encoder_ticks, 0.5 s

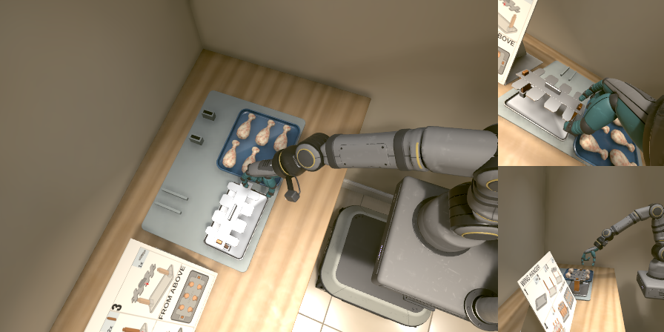R joints -13 10 -9 117 42 17 -23, 513 93 150, 1 32 -95, 100 -6 -1, 32, tips 13 9 104, 13 70 105, 5 37 62. Torso joints 576. Base. Camera 381 303 964, 20 -30 -93, -93 -37 -8
1901,2167,1944,3383,2527,2247,1792,32,13,9,104,13,70,105,5,37,62,576,0,0,2048

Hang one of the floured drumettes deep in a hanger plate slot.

2025,2206,1970,3360,2654,2285,1597,23,13,13,105,13,64,105,5,36,62,576,0,0,2048
